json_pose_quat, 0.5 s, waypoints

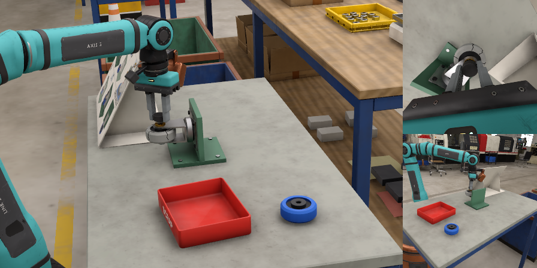R 417 177 122, 0 0 -100, -72 69 0, 31. Camera 102 -1444 763, 23 89 -39, 96 -28 -6
{"arm": {"position": [0.417, 0.177, 0.122], "rotation": [0.001, 0.392, -0.920, -0.001], "gripper": 0.031}}

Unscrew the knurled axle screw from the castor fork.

{"arm": {"position": [0.417, 0.176, 0.122], "rotation": [0.001, 0.392, -0.920, 0.000], "gripper": 0.041}}
